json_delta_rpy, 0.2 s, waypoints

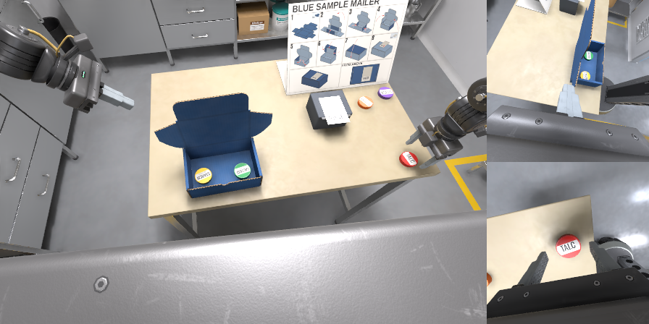R 431 -602 899, 0 -1 -100, -100 -9 0, 80. L 529 236 1120, 5 -62 -79, -100 -8 0, 0. Base. Head -6 63. Camera 112 -6 1575, 45 -4 -89, -10 -100 0

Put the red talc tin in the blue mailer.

{"right": {"position": {"x": -1.3, "y": 1.3, "z": -26.9}, "rotation": {"roll": 0.0, "pitch": -0.1, "yaw": 0.0}}, "left": {"position": {"x": 0.3, "y": 0.2, "z": -0.4}}}
